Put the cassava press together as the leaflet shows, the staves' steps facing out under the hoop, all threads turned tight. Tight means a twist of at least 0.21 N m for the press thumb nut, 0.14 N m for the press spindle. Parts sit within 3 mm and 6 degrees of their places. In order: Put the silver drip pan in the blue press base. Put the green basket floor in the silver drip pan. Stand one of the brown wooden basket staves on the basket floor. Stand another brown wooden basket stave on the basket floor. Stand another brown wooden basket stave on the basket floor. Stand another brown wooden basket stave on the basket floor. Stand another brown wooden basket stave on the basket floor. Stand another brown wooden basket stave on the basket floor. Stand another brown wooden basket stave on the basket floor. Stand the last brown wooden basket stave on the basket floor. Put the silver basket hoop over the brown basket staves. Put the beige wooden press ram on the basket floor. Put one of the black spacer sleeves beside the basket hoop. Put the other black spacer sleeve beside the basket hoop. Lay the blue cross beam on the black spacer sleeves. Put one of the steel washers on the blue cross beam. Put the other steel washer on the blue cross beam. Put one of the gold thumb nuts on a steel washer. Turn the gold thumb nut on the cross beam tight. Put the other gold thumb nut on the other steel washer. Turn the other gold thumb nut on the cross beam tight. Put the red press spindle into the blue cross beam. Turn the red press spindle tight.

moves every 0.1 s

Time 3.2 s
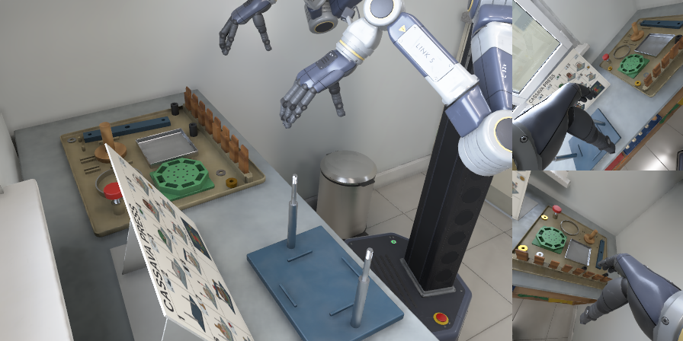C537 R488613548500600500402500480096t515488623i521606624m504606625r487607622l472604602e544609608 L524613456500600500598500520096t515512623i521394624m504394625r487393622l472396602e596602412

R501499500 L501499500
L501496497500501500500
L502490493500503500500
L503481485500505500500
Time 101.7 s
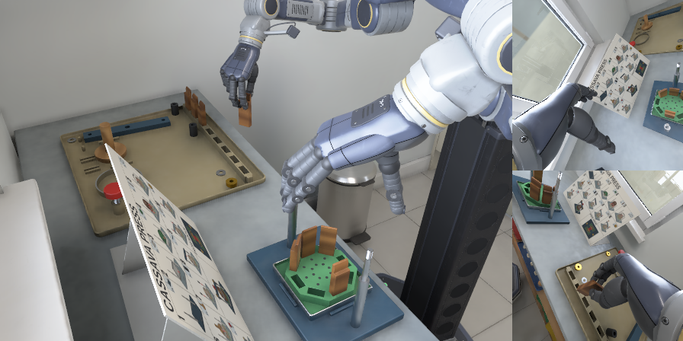C537 R489632507499600500456500410009t515533624i524557625m506557625r490541557l478541552e550603586 L521582352500600500598500478096t515512623i521394624m504394625r487393622l472396602e599587342

R536479453500476499500e467488494
R536484451500475499500r500502499l500501499e460489488
R535488449499475499500e455492481
R533492447499475499500e450494473
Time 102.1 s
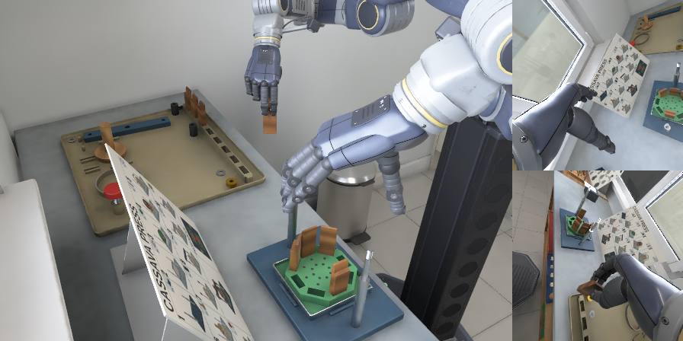C537 R505626485500600501492501400009t515533624i524557625m506557625r490543556l478542551e533598581 L521583352500600500598500478096t515512623i521394624m504394625r487393622l472396602e599587342

R532495447499474500500e448494464
R531498446499474500500e448494456
R531499446500475500500e450496449
R531499446500475500500e454495440
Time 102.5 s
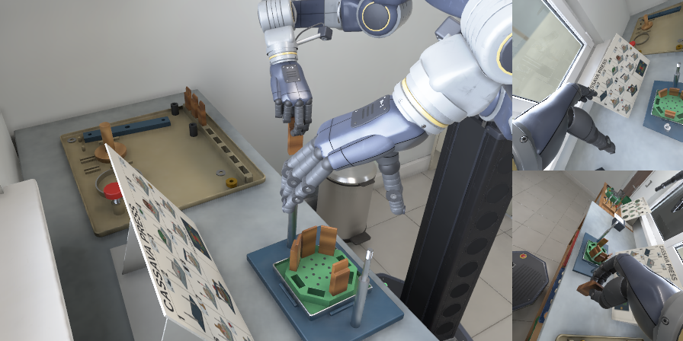C537 R518625461500600501532501405009t515533624i524557625m506557625r490543556l478542551e510595562 L521583352500600500598500478096t515512623i521394624m504394625r487393622l472396602e599587342

R531500446499474500500e462496435
R531500446499474500500e469495432
R531500446499474500500e477495428
R530500446499475500500e486496425
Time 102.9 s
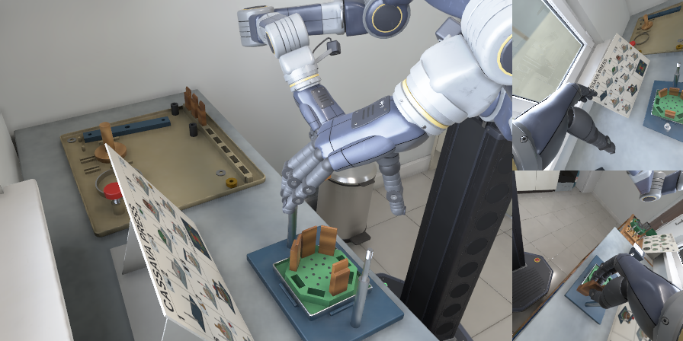C537 R532625436500600501566501425009t515533624i524557625m506557625r490543556l478542551e496592531 L521583352500600500598500478096t515512623i521394624m504394625r487393622l472396602e599587342

R529501446499475499500e496500423
R524509446499475500500e505503425
R518517447499477500500e513505429
R509527450499480500500e518507439
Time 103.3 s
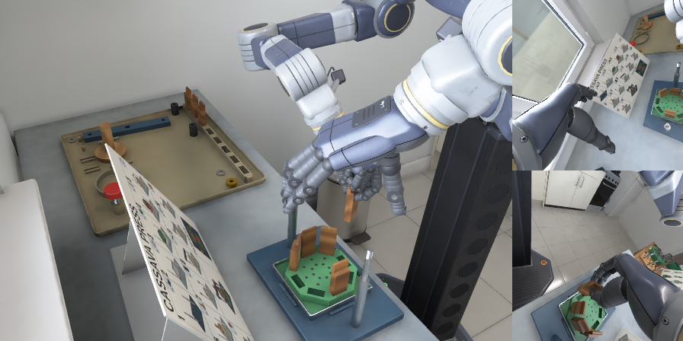C537 R541631412500600501589500454009t515533624i524557625m506557625r490543556l478542551e498593498 L521583352500600500598500478096t515512623i521394624m504394625r487393622l472396602e599587342

R500534455499483500500e522509447
R496534464499487500500t500514496e522509457
R497530474499491500500e520509468
R498524487499495501500e513507482
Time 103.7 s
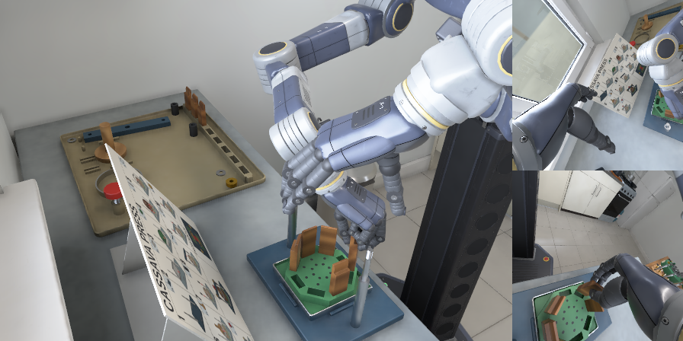C537 R540645397501600501596500471009t515533624i523557625m506557625r490543556l478542551e507597478 L521583352500600500598500478096t515512623i521394624m504394625r487393622l472396602e599586342

R499518497
R499510501
hold
hold
R501499501
